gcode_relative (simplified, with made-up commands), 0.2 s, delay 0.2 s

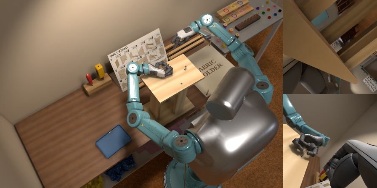R 545 -125 1263, 9 49 -87, 16 85 50, 0, tips 21 44 80, 17 48 125, 6 44 75. L 489 -44 1219, 18 -97 -13, 98 18 3, 6, tips 18 -32 106, 18 -62 108, 6 -44 72. Base. Camera -163 575 2397, 43 -28 -86, -57 -82 -2

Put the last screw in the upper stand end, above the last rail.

T2 G91 G1 X-2.1 Y8.2 Z5.0 A0.0 B0.0 C0.0 S6.7
